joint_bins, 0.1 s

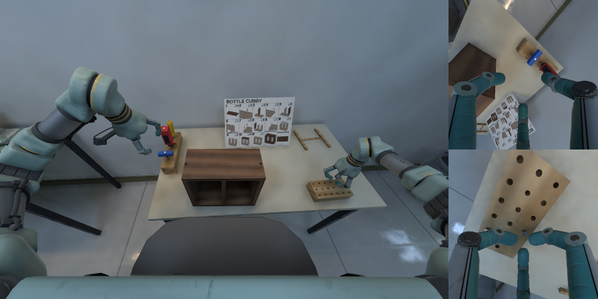R joints 51 60 -65 65 -129 87 151, 476 -540 75, 0 0 -100, 99 11 0, 20, tips 0 -18 132, 15 9 133, -15 9 132. L joints 66 51 -46 122 -164 142 76, 483 277 344, 32 1 -95, 28 96 10, 64, tips 0 40 146, 34 -20 146, -35 -20 147. Torso joints 436. Base. Head 0 49. Camera 104 -1 729, 66 0 -75, 0 -100 0

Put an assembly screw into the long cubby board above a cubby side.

126 125 128 124 128 125 128 35 128 128 128 128 128 128 128 128 128 128 128 128 128 128 128 128 116 128 128 128 128 128 128 128 128 128 128 128 128 128 128 128
